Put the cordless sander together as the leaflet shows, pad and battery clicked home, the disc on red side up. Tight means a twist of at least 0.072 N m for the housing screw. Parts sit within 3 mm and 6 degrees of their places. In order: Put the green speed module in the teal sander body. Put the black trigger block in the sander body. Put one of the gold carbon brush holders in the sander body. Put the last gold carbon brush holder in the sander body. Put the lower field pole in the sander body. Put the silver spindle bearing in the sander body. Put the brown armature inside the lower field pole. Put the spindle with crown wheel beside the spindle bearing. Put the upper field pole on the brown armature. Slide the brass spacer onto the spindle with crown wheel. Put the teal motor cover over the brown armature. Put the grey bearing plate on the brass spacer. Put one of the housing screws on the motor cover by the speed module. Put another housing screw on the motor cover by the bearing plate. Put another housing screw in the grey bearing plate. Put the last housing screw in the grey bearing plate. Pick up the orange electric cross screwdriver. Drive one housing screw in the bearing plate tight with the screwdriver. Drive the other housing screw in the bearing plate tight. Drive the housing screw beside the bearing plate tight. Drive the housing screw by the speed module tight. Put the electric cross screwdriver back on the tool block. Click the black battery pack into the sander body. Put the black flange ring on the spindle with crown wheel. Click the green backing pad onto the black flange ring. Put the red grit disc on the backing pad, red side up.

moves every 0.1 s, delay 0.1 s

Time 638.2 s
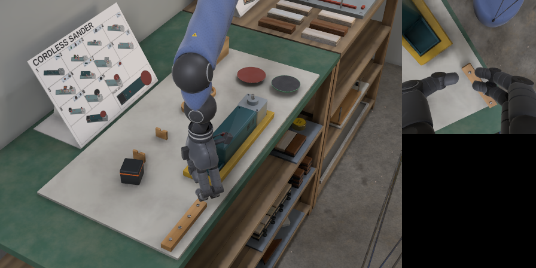C539 R499769523502600501539500408025t500470658i515518660m485518660e526641618

R500520499499500502500t500504500i500497500e502512498
R501508500t500510500
R501501499t500507500
Rt500506500
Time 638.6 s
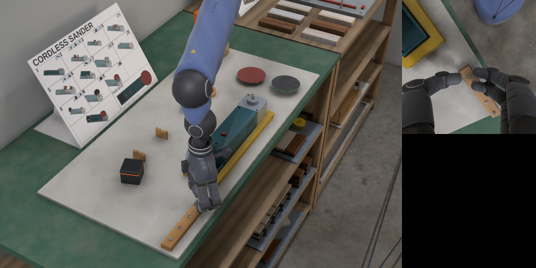C539 R499774523500600500539500408016t500477659i515515660m485515660e526644617

Rt500505500
Rt500502499i500498499m500498499
Rt500505497i500495498m500495498
R501499500t500502499i500499499m500499500
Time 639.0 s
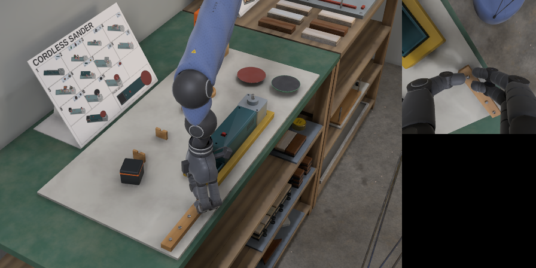C539 R499775523500600500539500408009t500482658i515514660m485514659e526644618

Rt500501501i500502501m500502501
hold
Ri500502501m500502501
hold
R501500499
R501504499
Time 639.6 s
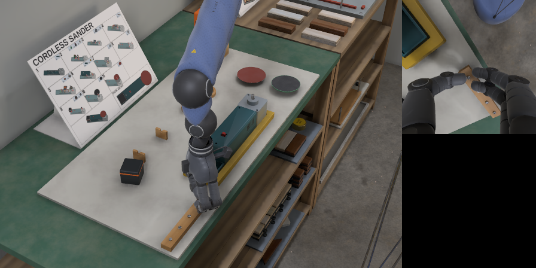C539 R499775523500600500539500408009t500484659i515515660m485515660e526644618

R500507499
R500507499
R500504499
R501502499
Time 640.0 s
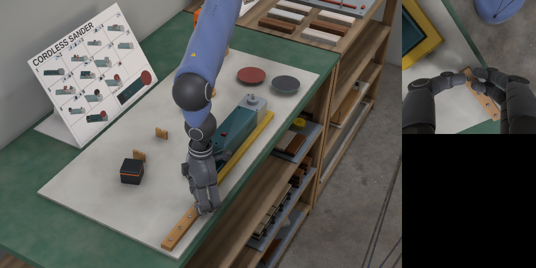C539 R499777523500600500539500408009t500484659i515515660m485515660e526646617

R501501499
hold
hold
hold
hold
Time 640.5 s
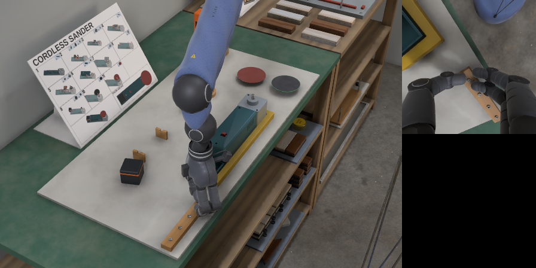C539 R499778523500600500539500408009t500484658i515515660m485515660e526646617

hold
hold
hold
hold
hold
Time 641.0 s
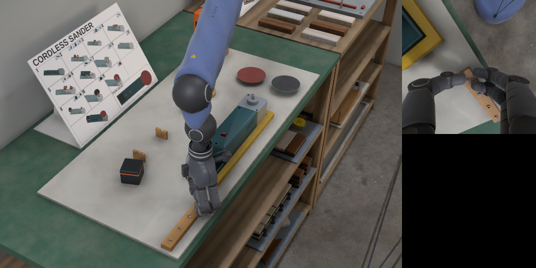C539 R499778523500600500539500408009t500484658i515515660m485515660e526646617

R501498499
hold
R501498499
hold
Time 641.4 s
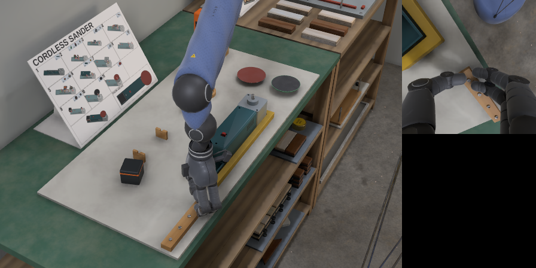C539 R499778523500600500539500408009t500484659i515515660m485515660e526646617

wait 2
R501497498
R500496498
R500497498
R500500499
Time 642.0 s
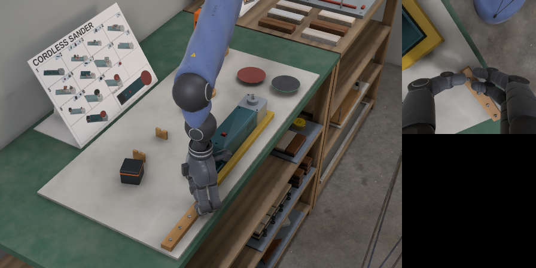C539 R499777523500600500539500408009t500484659i515515660m485515660e526645617

R501501499
hold
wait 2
R501498499
hold
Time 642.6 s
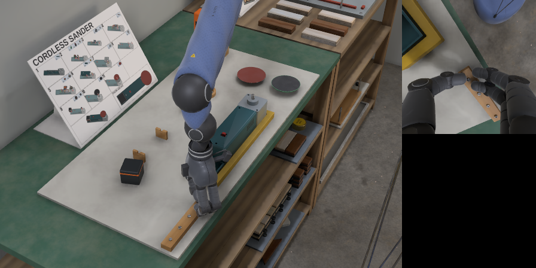C539 R499777523500600500539500408009t500484659i515515660m485515660e526646617

hold
R500500499
hold
R501500499
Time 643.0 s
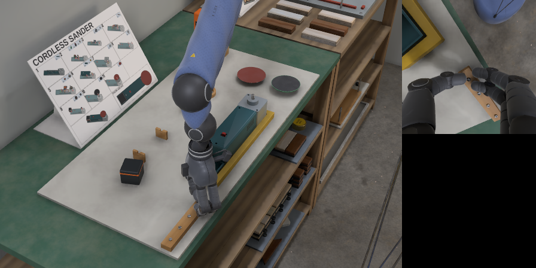C539 R499777523500600500539500408009t500484659i515515660m485515660e526646617

R501500499
hold
hold
hold
R501497499
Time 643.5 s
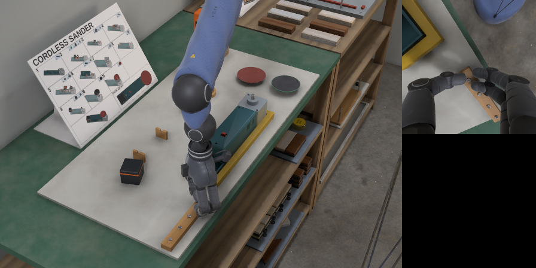C539 R499778523500600500539500408009t500484659i515515660m485515660e526646617

R501495499
R501497499
R501500499
hold
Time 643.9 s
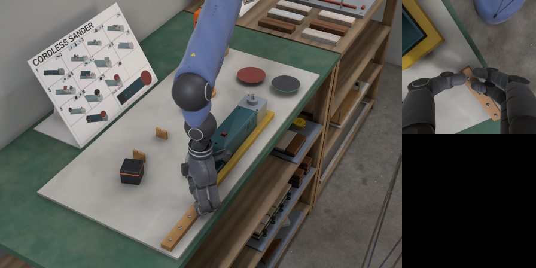C539 R499777523500600500539500408009t500484659i515515660m485515660e526646617

R501500499
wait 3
Rt500505500i500495500m500495500
hold
Rt500505500i500495500m500495500
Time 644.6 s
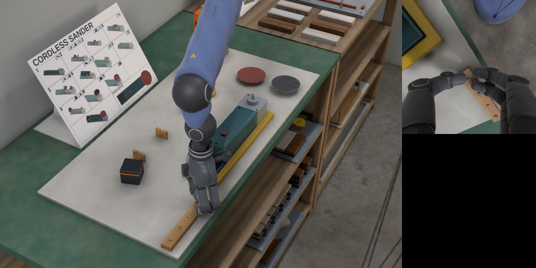C539 R499778523500600500539500408007t500485659i515514660m485514660e526646617

Rt500504500i500495500m500495500
Rt500500499i500500499m500498499
Rt500502498i500499499m500497498
Rt500502497m500497497
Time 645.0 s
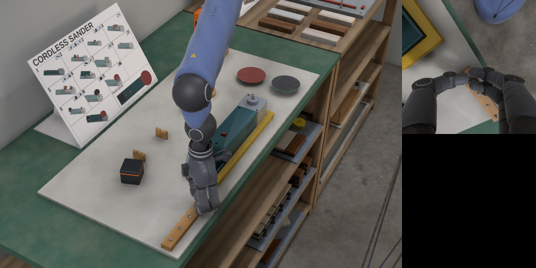C539 R499777523500600500539500408000t500488659i515509660m485511661e526646617

Rt500504498i500498500m500496498
hold
R501498499t500503499
R501497499t500502499m500496498
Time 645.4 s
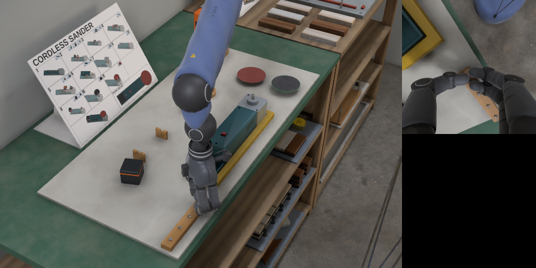C539 R499777523500600500539500408000t500488659i515507659m485512661e526646617

R500496499
R500495499i500501500
R501495499
hold
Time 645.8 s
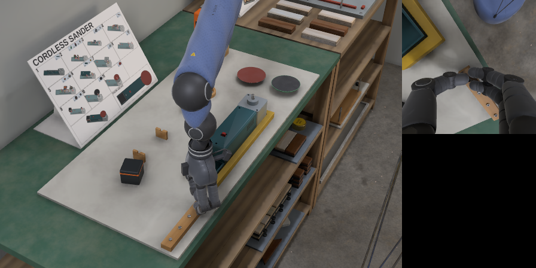C539 R499776523500600500539500408000t500488659i515507659m485512661e526645618

hold
hold
R501486500
R501471502501500499500t500501499
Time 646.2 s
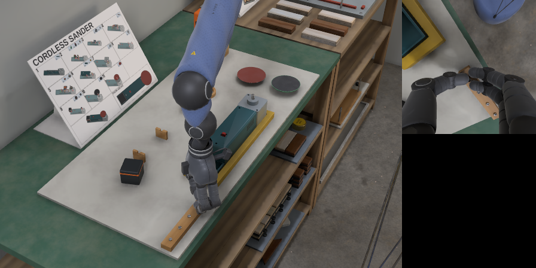C539 R499774523500600500539500408000t500488659i515508659m485512661e526644618

R503457510501500498500
R507455521502500495500e500465518
R510463536504500491500e498452514
R511476549506500487500e496445506
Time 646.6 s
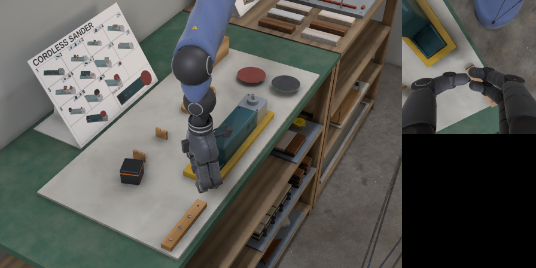C539 R501759530504600501539500408000t500488659i515508659m485511661e526635623

R512490555507500483500e499462505
R513497556508500482500
R514501558508500482500
R513501555507500485500e498482498
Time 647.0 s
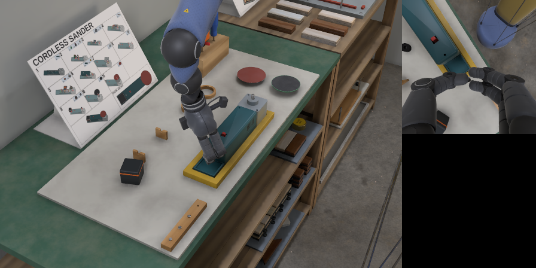C539 R507755556529595512539500408000t500488659i515508659m485511661e527619628

R511503542505500489500e497483495
R507504526503500494500e497494497
R506505512502500496500e499506498
hold
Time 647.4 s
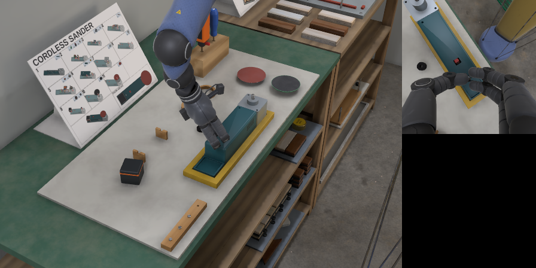C539 R510757569538591516539500408000t500488659i515508659m485511661e526615628

R501500499501500500500
hold
hold
hold
R502501499
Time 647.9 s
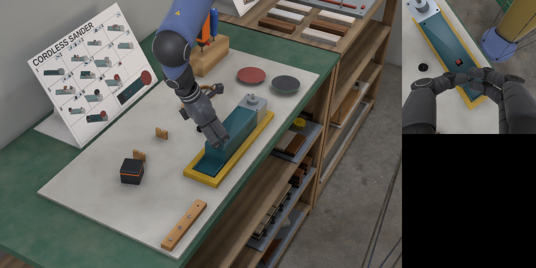C539 R510757569539591517539500408000t500488659i515508659m485511661e526615628

R502504498
R502504498
R501502499
R500501499
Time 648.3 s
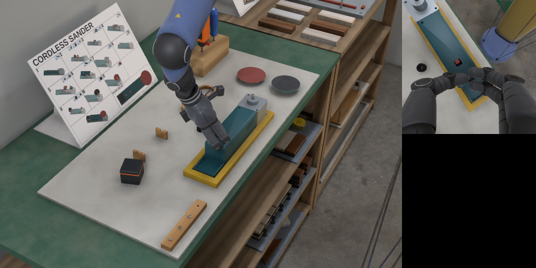C539 R511759569539591517539500408000t500488659i515508659m485511661e526616628

R500500499499500502500
R502500499497500507500
R504499500495500513500
R505499501493500517500
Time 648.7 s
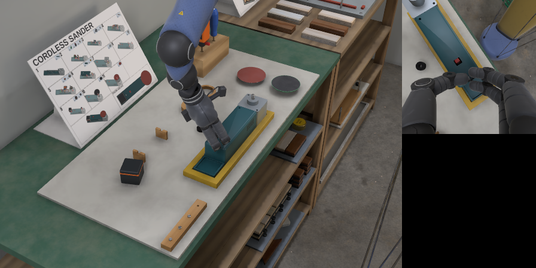C539 R511760569533593514539500408000t500488659i515508659m485511661e527616631

R505499501492500518500
R505500500492500518500
R505501499492500517500
R504500499494500513500e518501530
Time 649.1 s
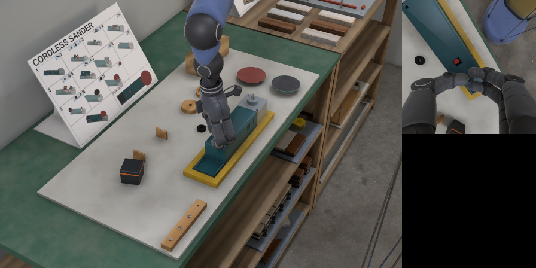C539 R512760569506600503539500408000t500488659i515508659m485511661e538615652

Re509500515
hold
hold
hold
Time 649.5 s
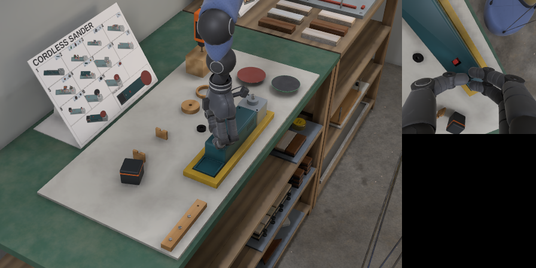C539 R512761569500600500539500408000t500488659i515508659m485511661e540615655

hold
hold
R501499500
R501499500
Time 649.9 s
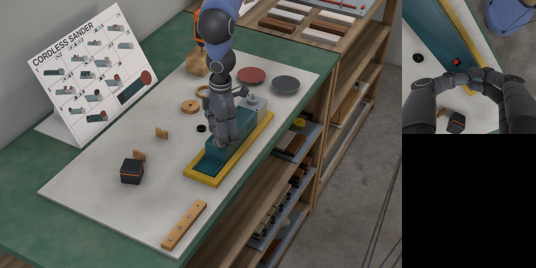C539 R512761569500600500539500408000t500488659i515508659m485511661e540615655

R501499500
R500499500
hold
R500499498
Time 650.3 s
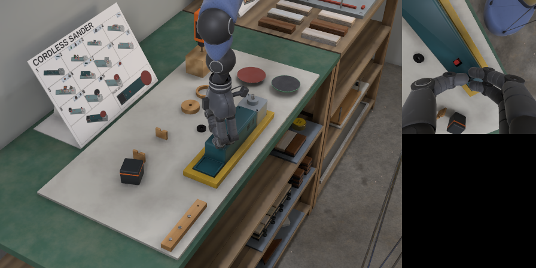C539 R512761570500600500539500408000t500488659i515508659m485511661e540615655

hold
hold
R501499499
R501500499
R501501499
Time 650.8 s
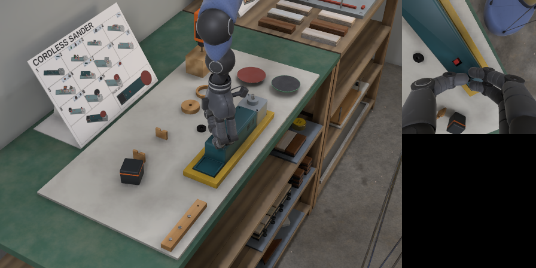C539 R512761570500600500539500408000t500488659i515508659m485511661e540615655

R501501499
hold
hold
hold
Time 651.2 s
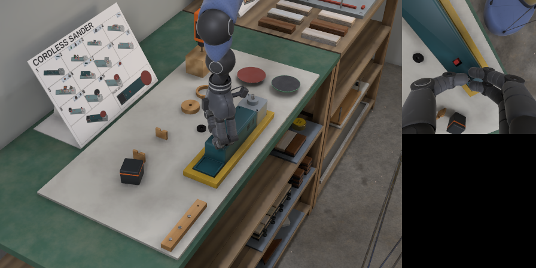C539 R512761570500600500539500408000t500487659i515508659m485511660e540615655

R501498499
R502497498
hold
hold
R502498499
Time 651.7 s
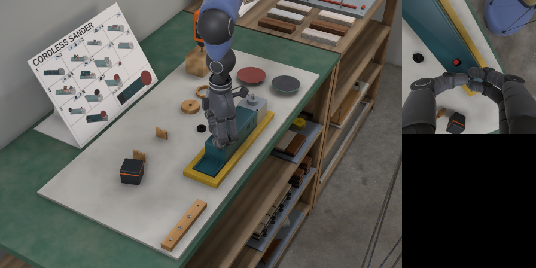C539 R512761570500600500539500408000t500487659i515508659m485511660e540615655

R502498500
R500499501
R498499500
R499499498
